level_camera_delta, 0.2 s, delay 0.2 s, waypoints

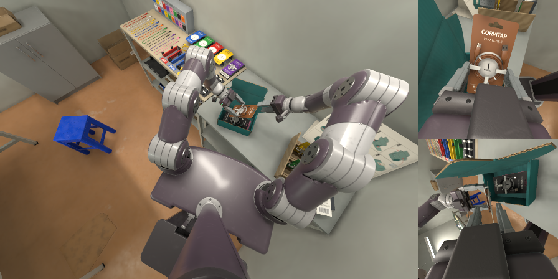R 278 626 426, -59 69 41, 65 71 -27, 35. L 175 709 469, 74 57 -35, -50 13 -86, 79. Base. Camera 895, 0 93 36, 100 0 0

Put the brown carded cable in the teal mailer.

R510489496506488491500 L498529507509494528496 B500500500
